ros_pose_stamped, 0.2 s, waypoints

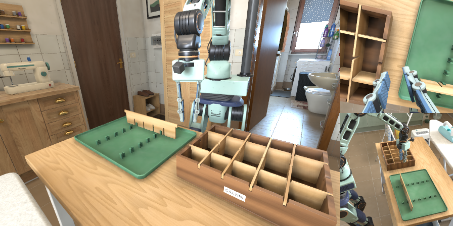R 530 9 149, 1 0 -100, 28 -96 0, 30. Base. Camera 1035 201 364, -83 -43 -36, -45 89 -4
pose: {position: {x: 0.5299, y: 0.0092, z: 0.1491}, orientation: {x: -0.990, y: -0.142, z: -0.006, w: 0.001}}
gripper: {position: 0.0300}
base: {forward: 0.0000, left: 0.0000, turn_left: 0.000}

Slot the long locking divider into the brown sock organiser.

pose: {position: {x: 0.5162, y: -0.0253, z: 0.1501}, orientation: {x: -0.975, y: -0.222, z: -0.004, w: -0.003}}
base: {forward: -0.0001, left: 0.0001, turn_left: 0.000}
